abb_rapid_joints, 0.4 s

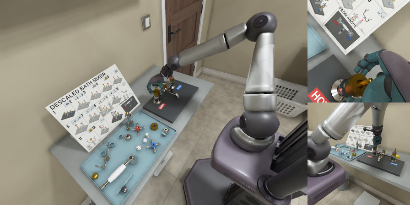R joints 56 45 64 103 -52 27 8, 579 -18 923, -1 -2 -100, 93 37 -2, 49, tips 15 15 124, 23 79 125, 6 79 125, -10 40 65, -22 39 59. Torso joints 632. Base. Camera 121 470 1504, 50 -50 -71, -76 -64 -9
MoveAbsJ [55.5,45.1,64.2,103.2,-52.1,26.7,8.3], vmax, fine, tool0;
g_MoveTo 48.8;
Set_thumb [14.8,14.8,123.9];
Set_index [23.5,78.6,125.4];
Set_middle [6.2,78.7,125.0];
Set_ring [-9.9,39.8,65.5];
Set_little [-21.5,39.2,59.3];
Set_torso [632.4];
Set_base [0.0,0.0,0.0];

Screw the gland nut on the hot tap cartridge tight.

MoveAbsJ [56.6,73.7,86.3,82.4,-43.8,65.4,-55.8], vmax, fine, tool0;
g_MoveTo 38.9;
Set_thumb [14.8,19.9,123.9];
Set_index [23.5,73.6,125.4];
Set_middle [6.2,73.7,125.0];
Set_ring [-9.9,39.9,64.7];
Set_little [-21.5,39.1,59.4];
Set_torso [630.7];
Set_base [-0.1,-0.1,0.0];
